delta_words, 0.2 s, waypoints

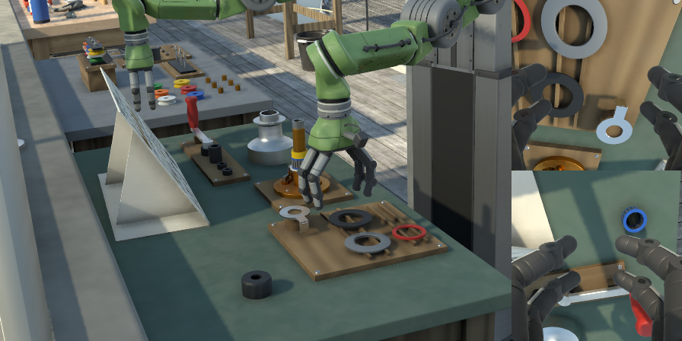R -319 543 2048, 1 100 -1, -13 1 99, 32, tips 19 -24 147, 18 24 146, -18 24 147, -18 -24 147. L 108 576 1431, 0 100 0, -89 0 -45, 87, tips 19 52 146, 18 -52 147, -18 -52 147, -18 51 147. Base. Camera 686, -3 34 94, 100 7 0

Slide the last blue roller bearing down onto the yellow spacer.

R left 20 down 60 away 60 cw 1 tipleft 1 close 1i500500501m500500500r500500500 Lt500500500i500500500m500500500r500500500 B501500500
